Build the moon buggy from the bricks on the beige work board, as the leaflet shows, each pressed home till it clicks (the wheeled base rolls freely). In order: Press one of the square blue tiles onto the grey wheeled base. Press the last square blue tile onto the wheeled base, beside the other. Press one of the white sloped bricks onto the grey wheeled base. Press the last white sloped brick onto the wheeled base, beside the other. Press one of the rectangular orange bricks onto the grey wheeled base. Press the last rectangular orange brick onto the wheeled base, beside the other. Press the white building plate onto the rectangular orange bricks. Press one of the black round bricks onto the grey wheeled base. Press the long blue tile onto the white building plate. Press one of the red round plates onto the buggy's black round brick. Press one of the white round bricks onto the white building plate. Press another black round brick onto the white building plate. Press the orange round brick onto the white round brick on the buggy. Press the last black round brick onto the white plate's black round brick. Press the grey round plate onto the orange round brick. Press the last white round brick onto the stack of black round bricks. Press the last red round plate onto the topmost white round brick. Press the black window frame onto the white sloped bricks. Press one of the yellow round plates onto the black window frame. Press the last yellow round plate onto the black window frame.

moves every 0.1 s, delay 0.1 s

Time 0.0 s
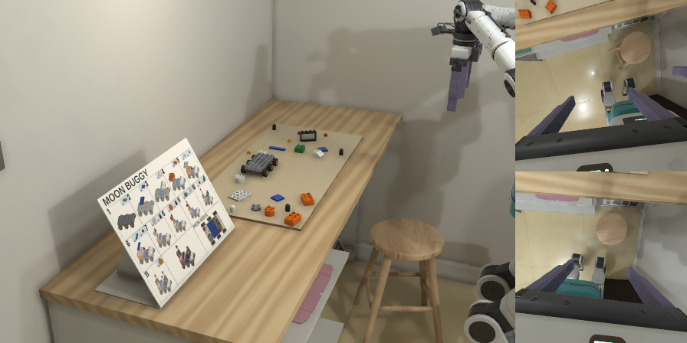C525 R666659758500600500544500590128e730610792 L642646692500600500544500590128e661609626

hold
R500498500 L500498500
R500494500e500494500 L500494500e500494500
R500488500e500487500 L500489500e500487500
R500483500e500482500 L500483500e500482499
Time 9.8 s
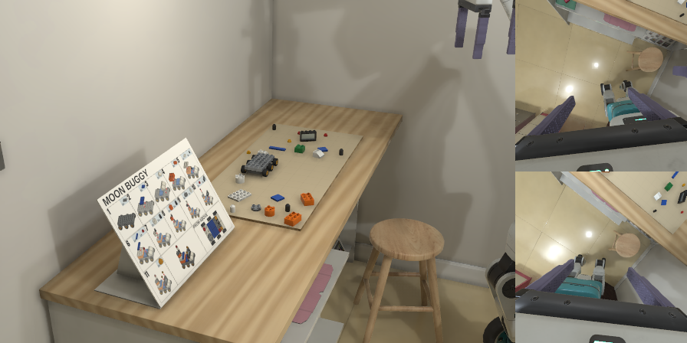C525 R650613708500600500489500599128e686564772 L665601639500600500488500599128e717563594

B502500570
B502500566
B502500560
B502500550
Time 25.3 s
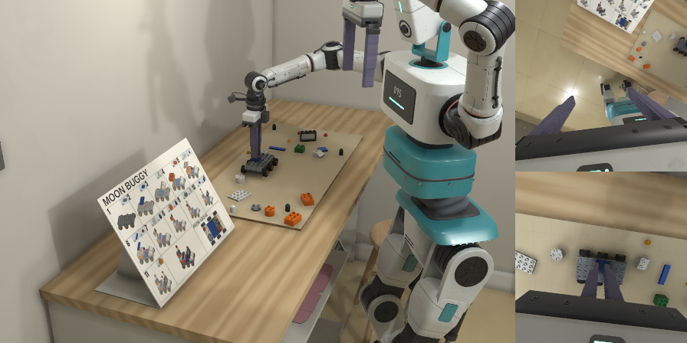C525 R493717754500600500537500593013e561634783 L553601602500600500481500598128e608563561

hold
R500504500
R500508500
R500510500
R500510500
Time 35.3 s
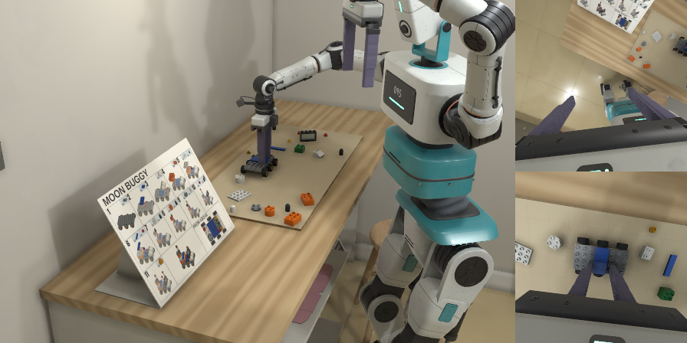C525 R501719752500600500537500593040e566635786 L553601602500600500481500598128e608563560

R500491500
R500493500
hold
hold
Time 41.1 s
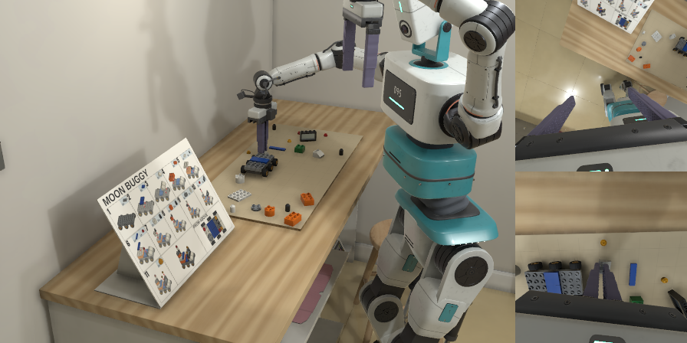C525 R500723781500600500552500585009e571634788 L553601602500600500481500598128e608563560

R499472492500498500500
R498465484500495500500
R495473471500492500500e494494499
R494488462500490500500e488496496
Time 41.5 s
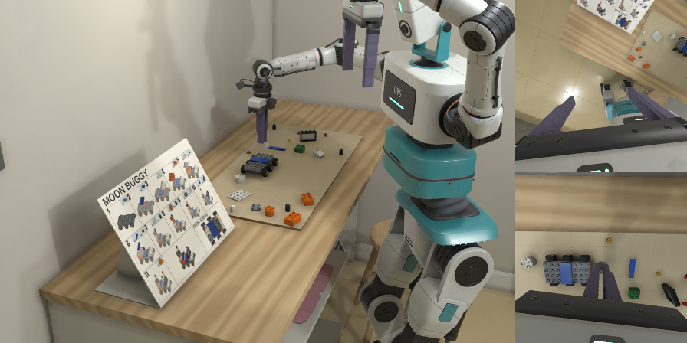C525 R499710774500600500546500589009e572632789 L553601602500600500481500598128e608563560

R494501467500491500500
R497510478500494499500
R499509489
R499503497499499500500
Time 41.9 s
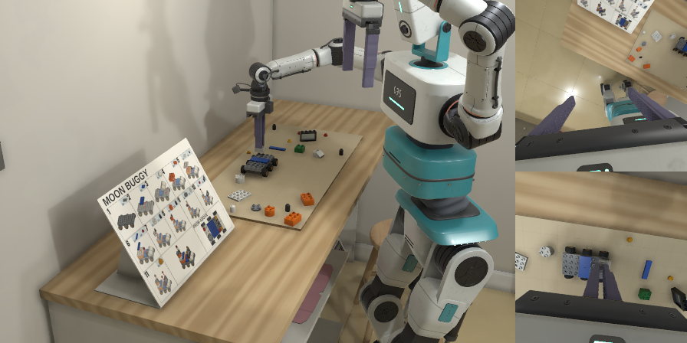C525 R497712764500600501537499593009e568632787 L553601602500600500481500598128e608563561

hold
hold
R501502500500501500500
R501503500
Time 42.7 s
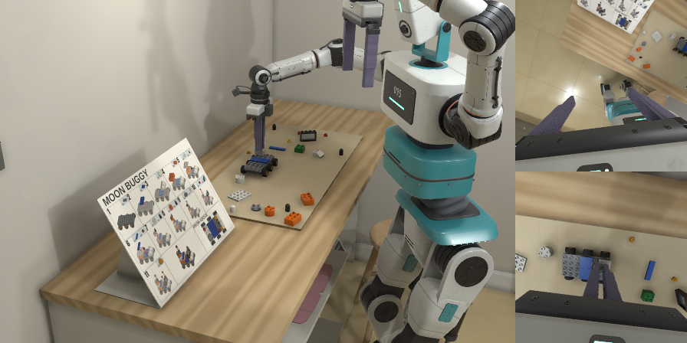C525 R497714763500600500538500592009e567633786 L553601602500600500481500598128e608563561

R500505500
R501507500
R501510501
R501512501
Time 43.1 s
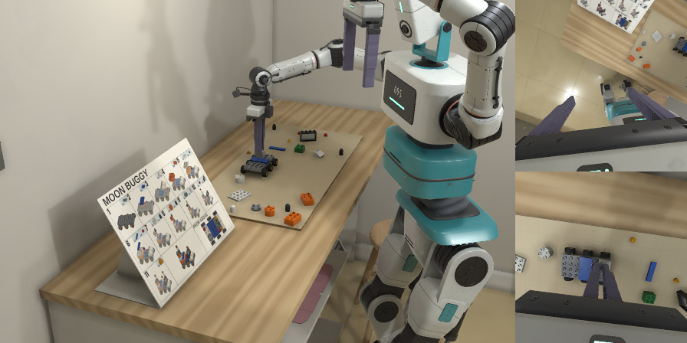C525 R497715763499600500538500593009e567633786 L553601601500600500481500598128e608563561

R501511501
hold
hold
hold
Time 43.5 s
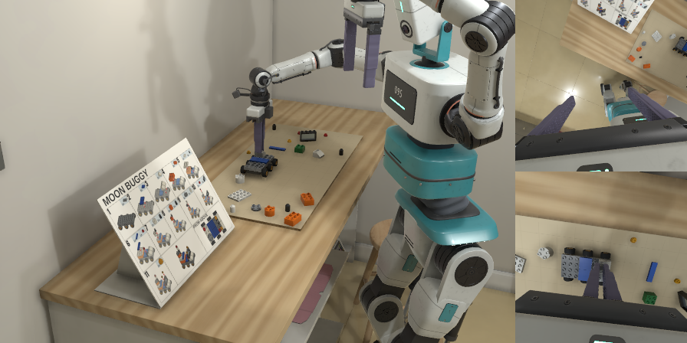C525 R497715763499600500538500592009e567633786 L553601601500600500481500598128e608563560

hold
R501505502
R502501502500500499509
R501500501
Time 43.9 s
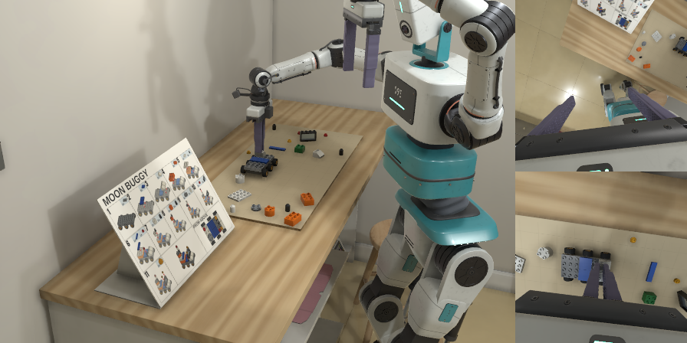C525 R497715764500600500538500593009e567633786 L553601602500600500481500598128e608563560

hold
hold
R501499500
R504493502500504500500
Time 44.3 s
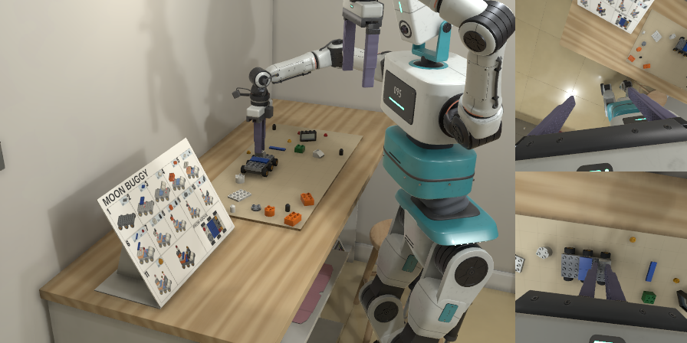C525 R497715764500600500538500593018e567633786 L553601602500600500481500598128e608563561

R508487504500508500500
R516489506500515500500
R525494510500523500500
R534499514500532500500
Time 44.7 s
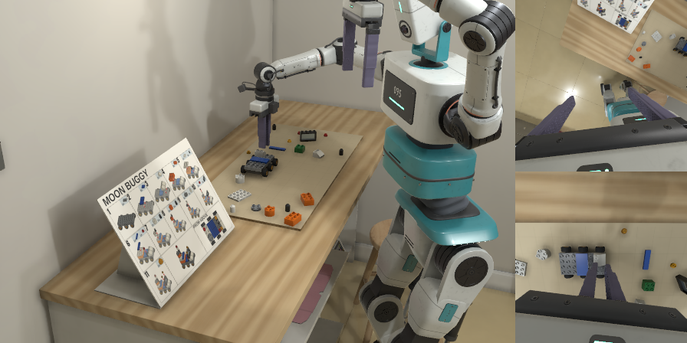C525 R504711767500600500558500581018e575631790 L553601602500600500481500598128e608563561

R541503516500538500497
R544504518499541499500
R545504519499542499500
R545504518499542499500
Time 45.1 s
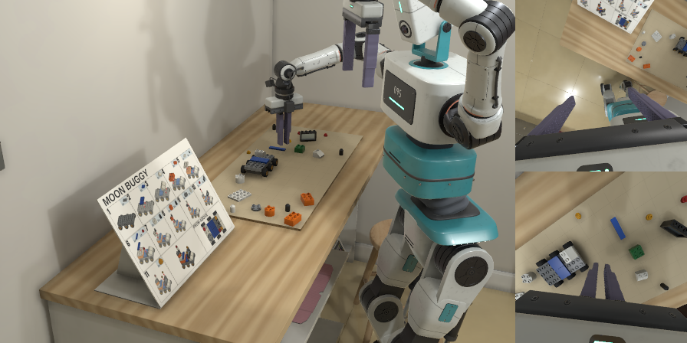C525 R521712773500600500592500540015e589628793 L553601602500600500481500598128e608563561

R546505518499542499500e545492501
R544504518500541500500e546494498
R541504517500539500500
R536504514500534499497
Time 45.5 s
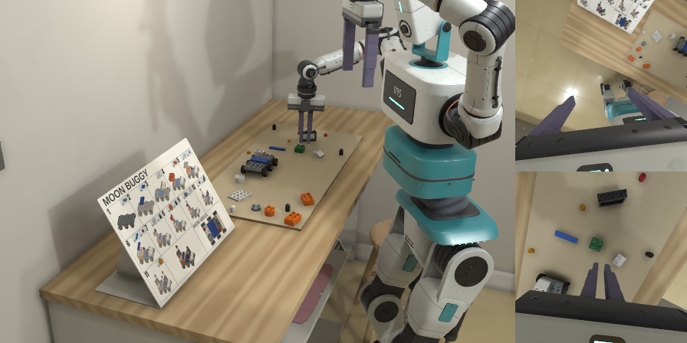C525 R543714782499600500595501470015e614623793 L553601602500600500481500598128e608563560

R529504511500527499500
R520505508500518499500
R512506505499511500500
R505504503500505500500
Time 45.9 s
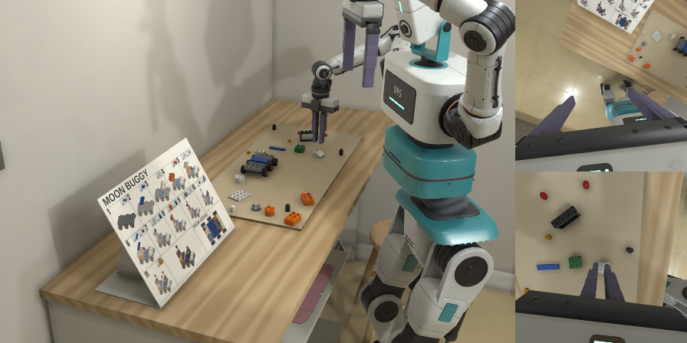C525 R552716786500600499583500444012e621621792 L553601602500600500480500598128e608563560

R501502501
hold
hold
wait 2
R497504497
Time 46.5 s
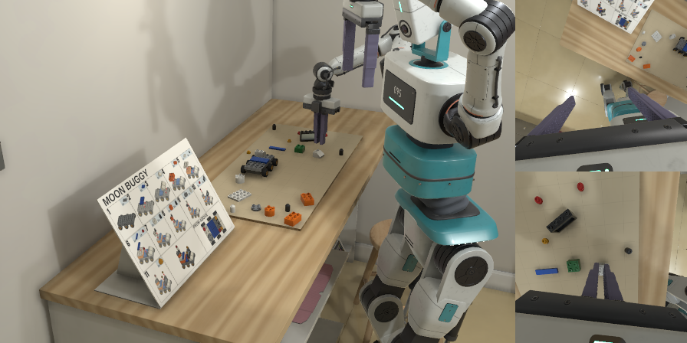C525 R552717786500600500581500442012e622620791 L553601602500600500481500598128e608563560

R495508493
R494510492
R495511492
R497510495
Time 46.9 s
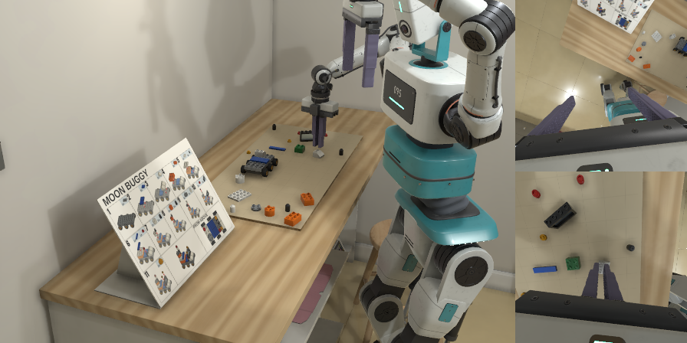C525 R551720784500600500581500442012e618621792 L553601602500600500481500598128e608563560

R499507499
R500505500
R500504500e500505500
Re502504500
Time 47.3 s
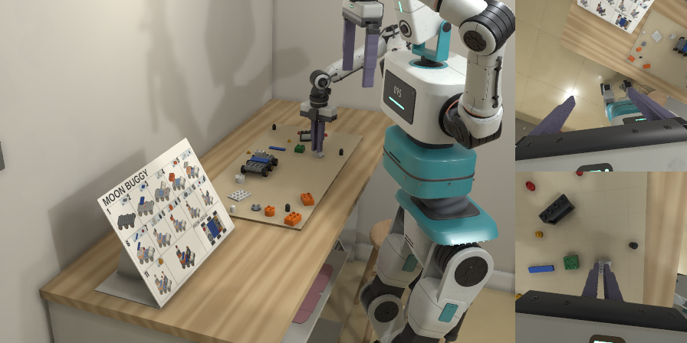C525 R550723783500600500581500442012e616622793 L553601602500600500480500598128e608564561

hold
R500501500500500500497
hold
hold
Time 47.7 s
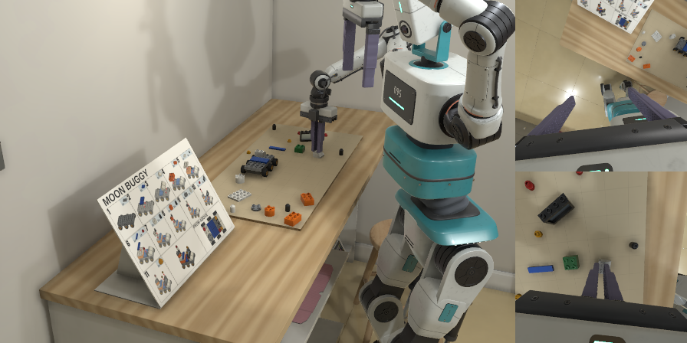C525 R550723783500600500581500442012e616622793 L553601602500600500481500598128e608563561

R500502500499500500497
R500501500
hold
hold
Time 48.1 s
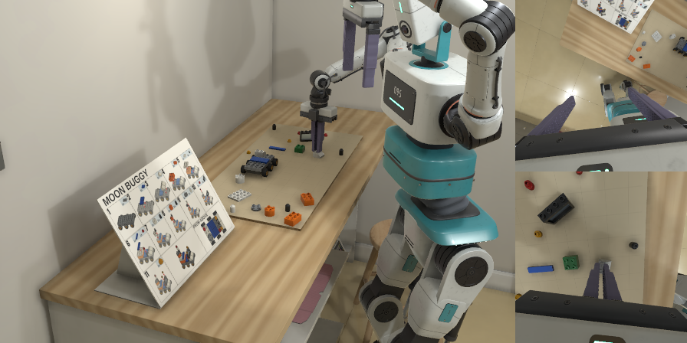C525 R550723783500600499581499442009e616622793 L553601602500600500481500598128e608563561

hold
R496495496500494500500
R491488491500487500500
R484478483500477500500
R477471476500467500500
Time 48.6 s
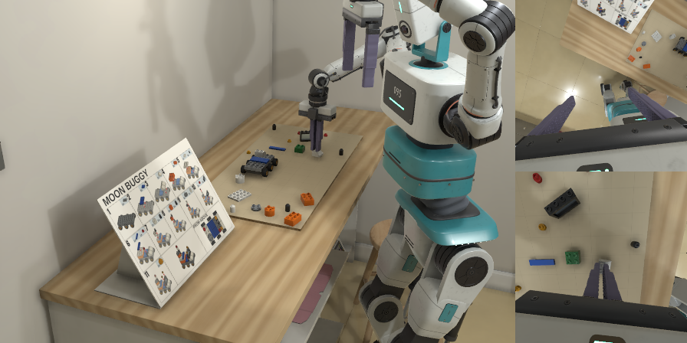C525 R547719780500600499589499454009e614622793 L553601602500600500481500598128e608563561

R471475473500460500500
R467482473500457500500
R464490476500457500500
R461496480500457500500
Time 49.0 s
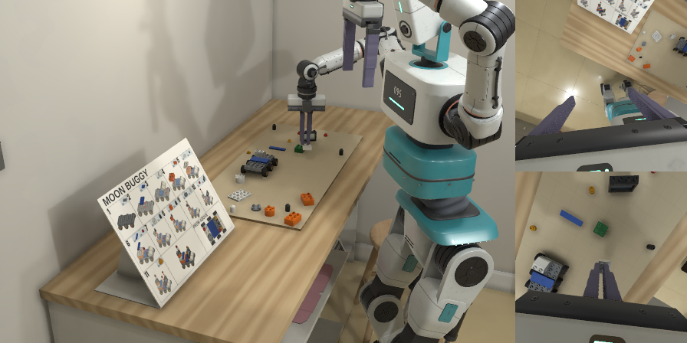C525 R536710769500600500600500506009e604624794 L553601602500600500481500598128e608563561

R459499484500456500500
R458499488500456501500
R460498492500459501500
R464498495501463501500
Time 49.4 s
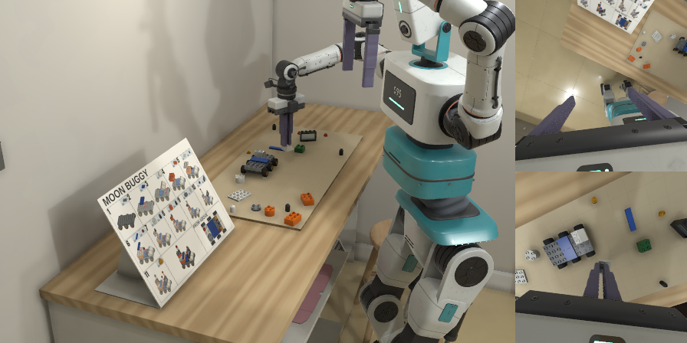C525 R515709762500600500569500573009e581630792 L553601602500600500481500598128e608563561

R473499497501473501500
R484499499500484501500
R493499500500492501500
hold
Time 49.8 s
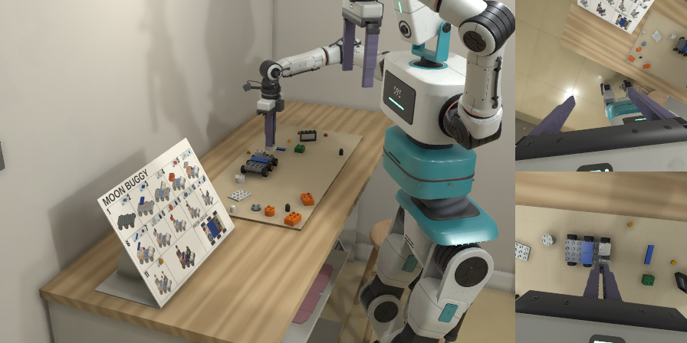C525 R506708760500600500540500592009e574632790 L553601602500600500481500598128e608563561

hold
R500504500
R500507500
R500508501
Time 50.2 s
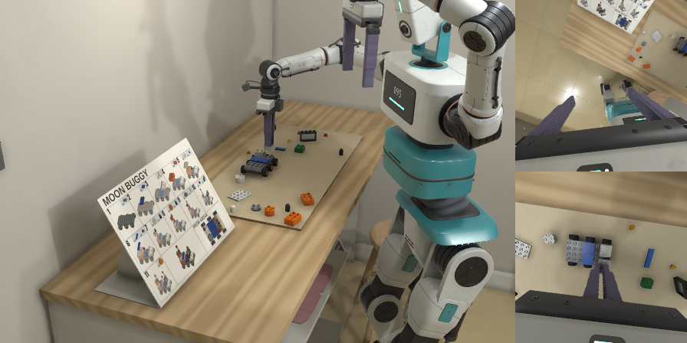C525 R505709760499600500538500593009e574632790 L553601602500600500481500598128e608563561

R500508501e498498500
R498507500e497498500
R497505500
R498504501
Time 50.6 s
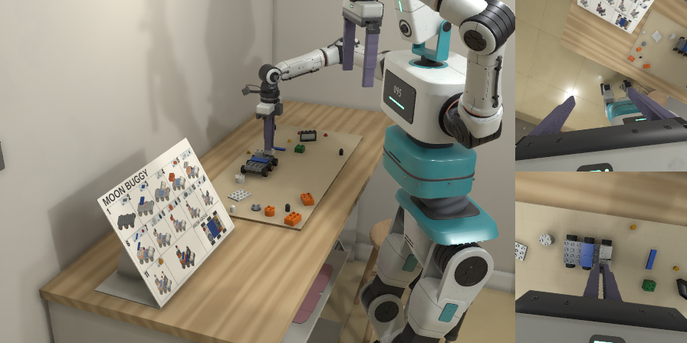C525 R505712761500600500538500592009e573632789 L553601602500600500480500598128e608563560

R500504501
R500503500
R500503500
R500503500
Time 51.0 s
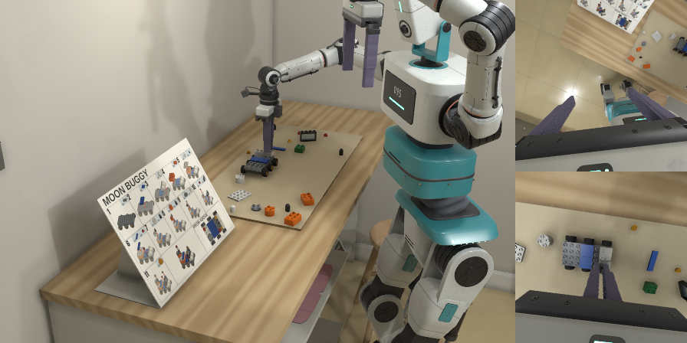C525 R504714761499600500538500592009e573632789 L553601602500600500481500598128e608563561

R500503500
R500505500
R500508500
R500510500
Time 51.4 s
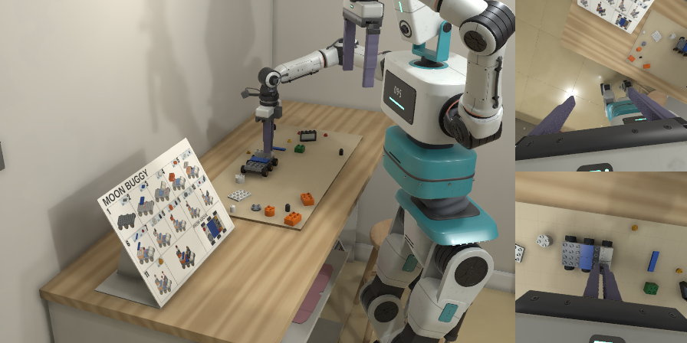C525 R504715761499600500538500593009e573632789 L553601602500600500481500598128e608563561

R501511501
R501511501
hold
hold
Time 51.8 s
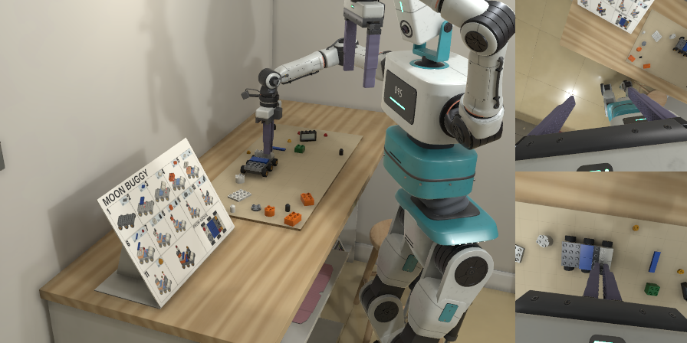C525 R504715760499600500538500593009e572632789 L553601601500600500481500598128e608563560

hold
R501505502
R501501502500500499509
R501500501
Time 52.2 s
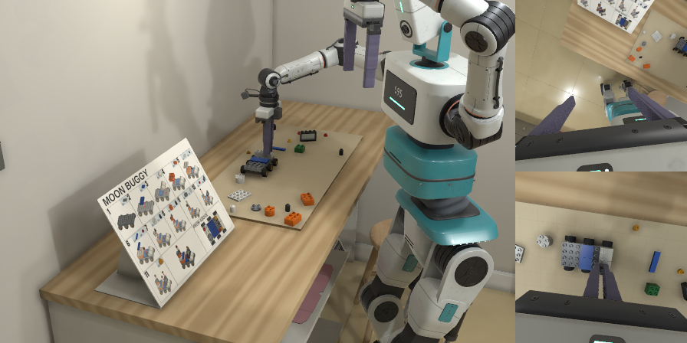C525 R504715761500600500538500593009e572632789 L553601601500600500480500598128e608563560

hold
hold
hold
hold
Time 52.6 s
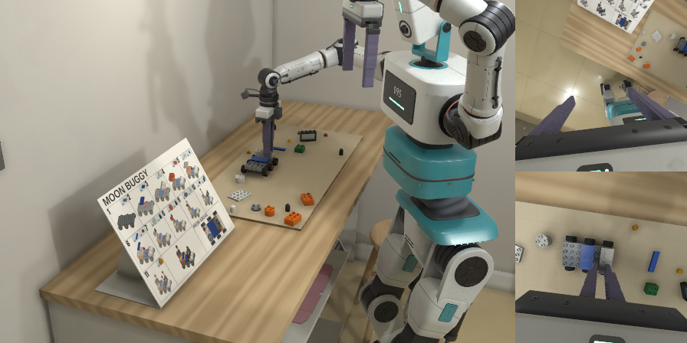C525 R504715761500600500538500593018e573632789 L553601602500600500481500598128e608563561

R500499499
R502492494500499500500
R505486486500497500500
R510489475500494500500
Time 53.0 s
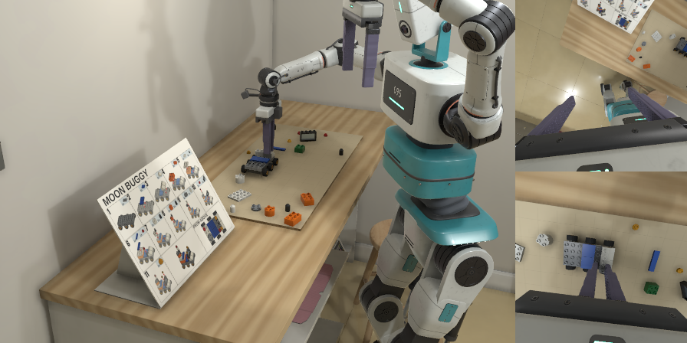C525 R505714760500600500537500593018e573632789 L553601602500600500481500598128e608563561

R515495463500492500540
R520501452500489500540
R523503444500486500540
R524504441500486500536
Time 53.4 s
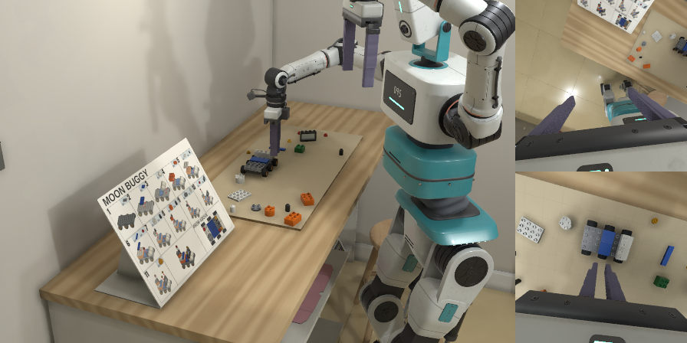C525 R511711744499600500525500597024e571632788 L553601602500600500481500598128e608563561

R524505440500486499500e472505486
R525505440500486499500e466505480
R524504440499486500500
R523504443499486500500
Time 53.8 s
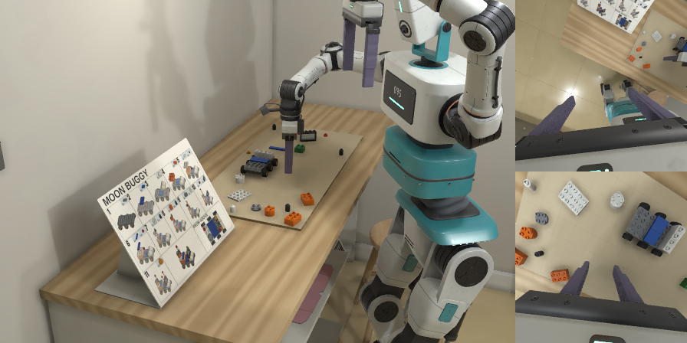C525 R524713714499600501501499600060e555636779 L553601602500600500481500598128e608563561

R522504448499487499500
R518505458500490499500
R513505470500493500500
R507505483499496500500
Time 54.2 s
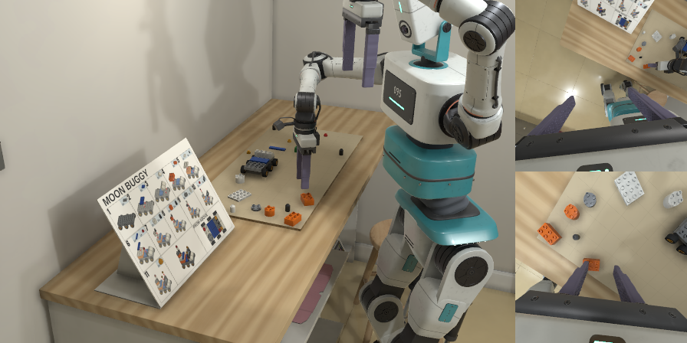C525 R532715695500600501485499599060e544640768 L553601602500600500481500598128e608563561

R503504493
R500503498
hold
hold
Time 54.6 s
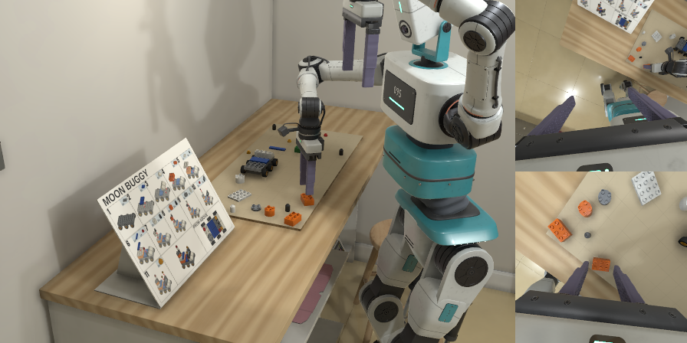C525 R534717690500600500481500598060e541642764 L553601602500600500481500598128e608563561

hold
R501504500
R502508501
R503511501
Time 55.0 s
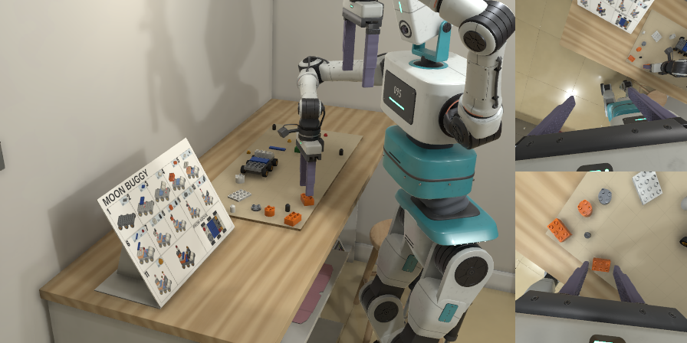C525 R534718690500600500481500598060e541642764 L553601602500600500481500598128e608563561

R503512501
R501513501
R500513500
R500510499
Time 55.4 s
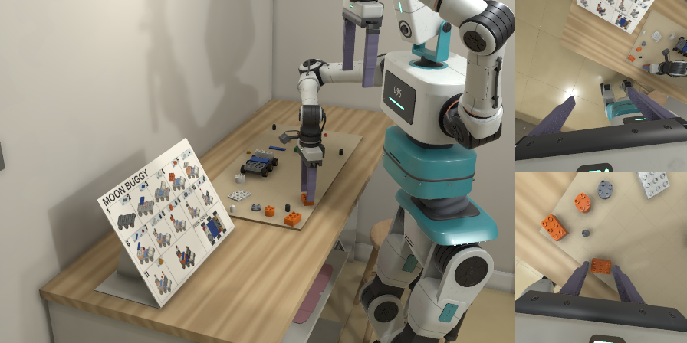C525 R535723691500600500481500598060e542645764 L553601602500600500481500598128e608563561

R500506500
hold
hold
R500500500500499500460
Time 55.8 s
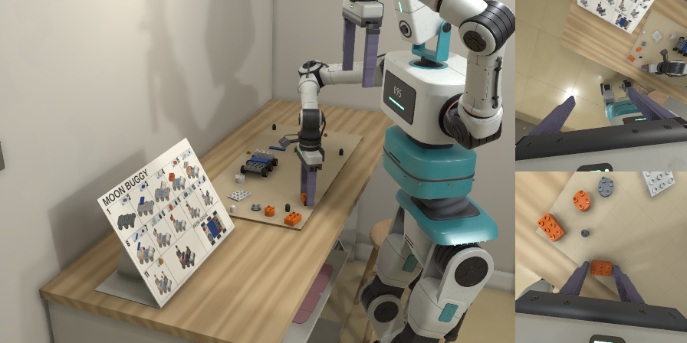C525 R535726690500600500481500598060e542646764 L553601602500600500481500598128e608563561

R500500500500499500460
R500500500500500500460
R500500500500500500460
R500500500500500500490
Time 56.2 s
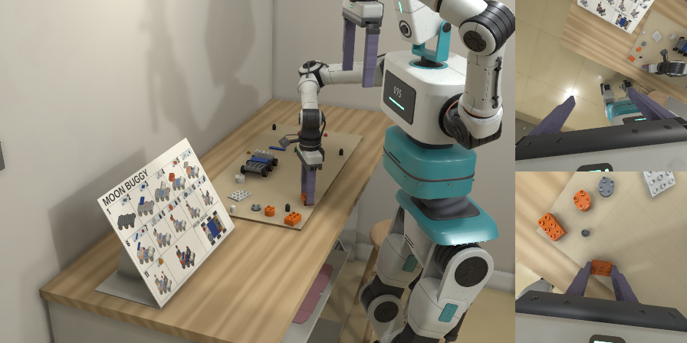C525 R535726690500600500480500598046e542646764 L553601602500600500481500598128e608563561

R500500500500500500490
R500500500500500500490
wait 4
R496493505500502500500
R490485512500504500500
R482475522500507500500
R473468532500510500500
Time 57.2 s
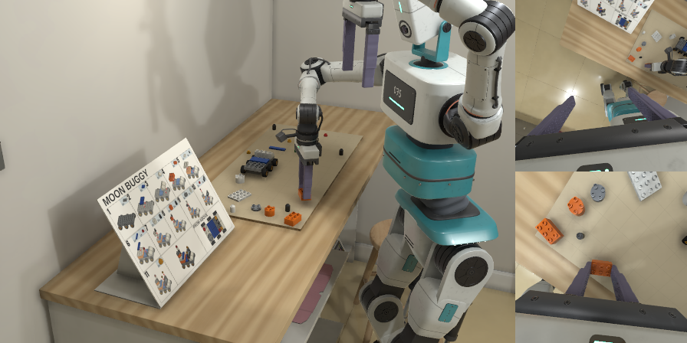C525 R532721694500600500485500599046e544644767 L553601602500600500481500598128e608563561

R466475541500512500500
R461486547501514500500e520485520
R459494550501515500500
R458497550500515500500
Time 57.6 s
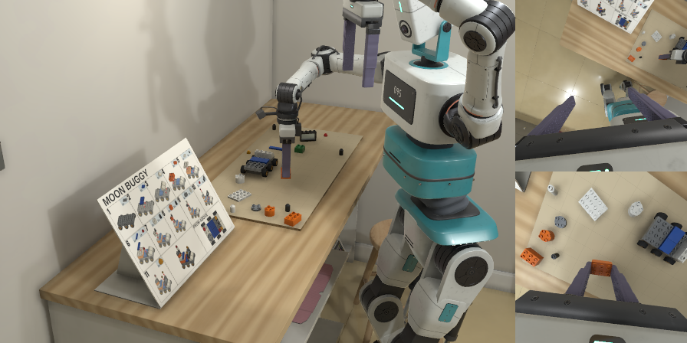C525 R516712713500600500505500600046e552636777 L553601602500600500481500598128e608563560

R458499550500515500500
R459499549501515500500
R464499544501513501500
R470499536501511501500
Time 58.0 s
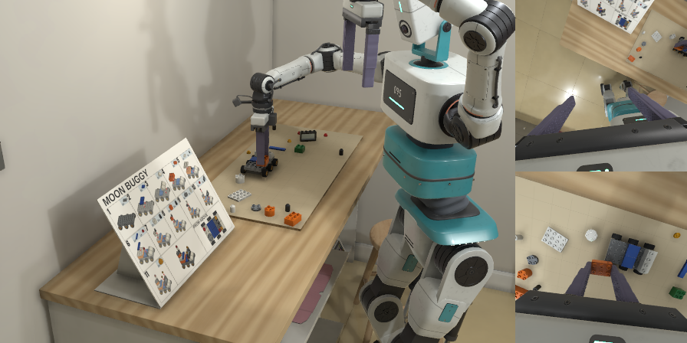C525 R498711735501600499527500596046e557635780 L553601602500600500481500598128e608563560

R479499525501508501500
R487500514501504501500
R494500506501502501500
hold
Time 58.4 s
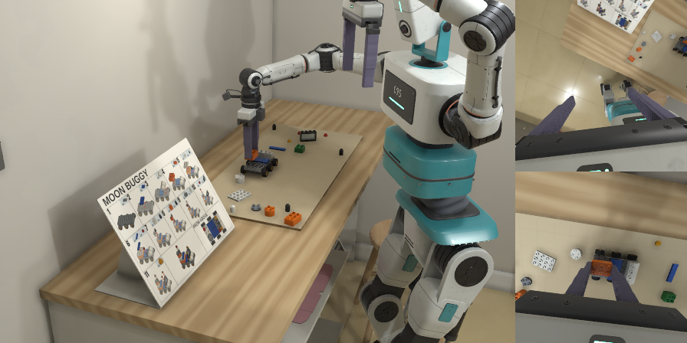C525 R489711745500600500537500593046e556635779 L553601602500600500481500598128e608563560

hold
R500503499
R499507498
R499508498
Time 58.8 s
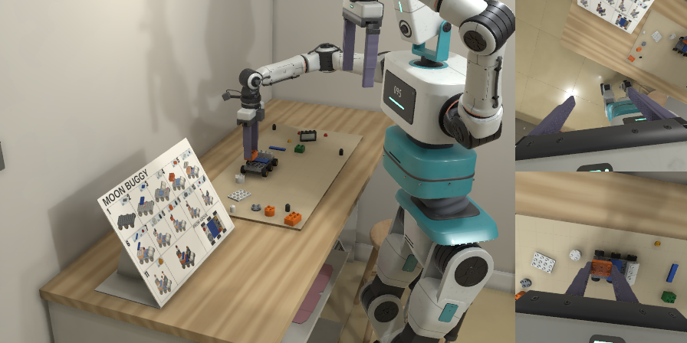C525 R489712744500600500537500593046e555635779 L553601602500600500481500598128e608563560

R500507499
R500507500
R500507501
R500505501
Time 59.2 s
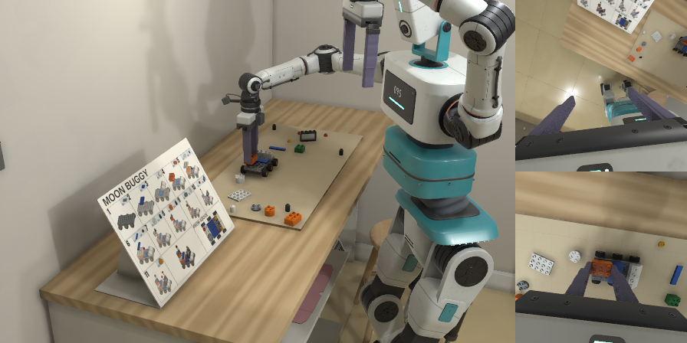C525 R489715744500600500537500593046e555636779 L553601602500600500481500598128e608563560

R501503501
R501502501
R500502501
R500503501
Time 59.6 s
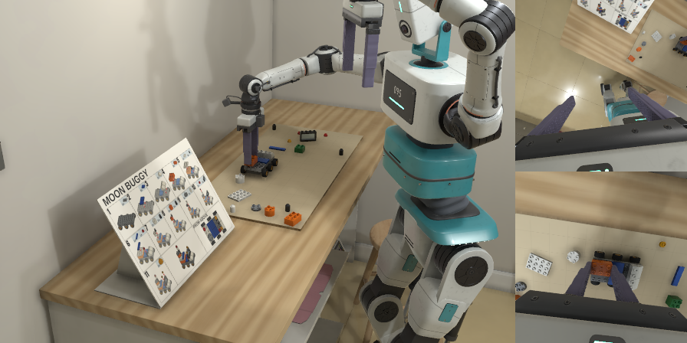C525 R489716744500600500537500593046e555637779 L553601602500600500481500598128e608563560

R500504500
R500505500
R500509500
R501512501
